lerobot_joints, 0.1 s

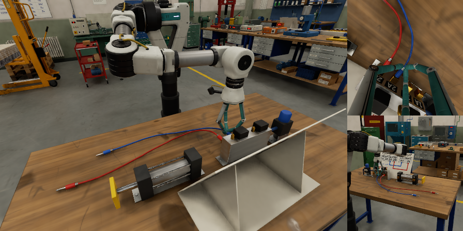R joints 75 15 -91 102 74 -87 -15, 512 76 61, 1 1 -100, -20 98 1, 0, tips 0 -11 198, 4 3 198, -2 3 195. Torso joints 464. Base. Camera 962 -310 496, -80 27 -53, 35 94 -4
{"j1.pos": 75.4, "j2.pos": 15.4, "j3.pos": -91.5, "j4.pos": 101.6, "j5.pos": 74.4, "j6.pos": -87.2, "j7.pos": -15.0, "grip.pos": 0, "thumb_x.pos": 0.0, "thumb_y.pos": -11.4, "thumb_z.pos": 197.8, "index_x.pos": 3.6, "index_y.pos": 2.9, "index_z.pos": 198.5, "middle_x.pos": -2.1, "middle_y.pos": 3.4, "middle_z.pos": 194.9, "t1.pos": 463.9, "forward.pos": 0.0, "left.pos": 0.0, "turn_left.pos": 0.0}

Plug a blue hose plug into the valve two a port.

{"j1.pos": 75.5, "j2.pos": 15.5, "j3.pos": -91.4, "j4.pos": 101.9, "j5.pos": 74.6, "j6.pos": -87.4, "j7.pos": -14.8, "grip.pos": 13, "thumb_x.pos": 0.0, "thumb_y.pos": -22.4, "thumb_z.pos": 199.8, "index_x.pos": 19.6, "index_y.pos": 10.9, "index_z.pos": 199.5, "middle_x.pos": -19.1, "middle_y.pos": 11.4, "middle_z.pos": 199.9, "t1.pos": 463.9, "forward.pos": 0.0, "left.pos": 0.1, "turn_left.pos": 0.0}
